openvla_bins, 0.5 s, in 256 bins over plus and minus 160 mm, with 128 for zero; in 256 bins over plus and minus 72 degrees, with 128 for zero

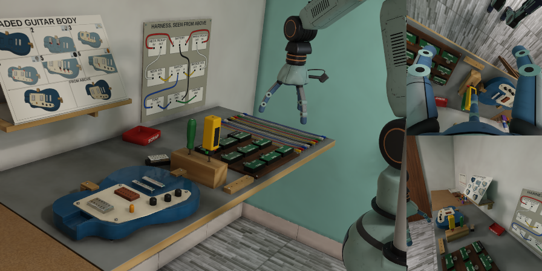R 263 -75 1417, -8 93 35, -61 23 -76, 142, tips 0 -82 147, 71 41 147, -71 41 147. Base. Camera 626, 7 -94 -34

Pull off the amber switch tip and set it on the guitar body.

128 128 128 128 128 128 255 128 128 128 128 128 128 128 128 128 201 84 143
